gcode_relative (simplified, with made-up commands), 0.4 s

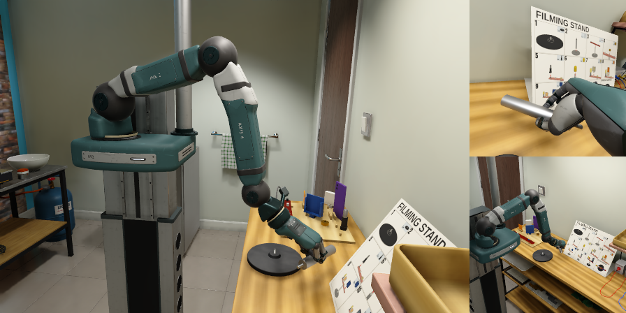R 157 584 84, -32 35 -88, 69 72 3, 10, tips 16 29 124, 17 64 125, 7 45 63. Base. Camera 881 432 511, -97 -9 -21, -10 99 2

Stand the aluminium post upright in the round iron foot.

G91 G1 X-24.4 Y-22.2 Z26.7 A-1.2 B-16.2 C16.5 S0.0
